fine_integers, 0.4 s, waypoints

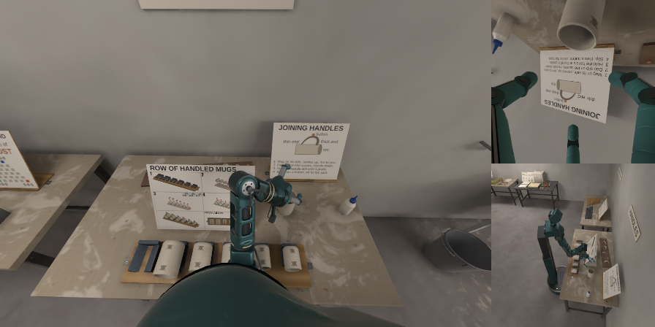R 428 -270 228, 51 -63 -59, 84 50 19, 110, tips 0 -63 152, 55 32 152, -55 32 152. Base. Head -16 48. Camera 106 -22 766, 64 -18 -74, -27 -96 0
42783,-26968,22845,11878,18814,-3633,11018,0,-6327,15208,5479,3163,15242,-5511,3182,15231,0,0,0,-2776,8392

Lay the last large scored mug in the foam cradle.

43773,-29778,19165,11185,23637,-4426,11071,0,-6350,15206,5528,3145,15240,-5532,3205,15229,-2,-1,1,-2748,8392
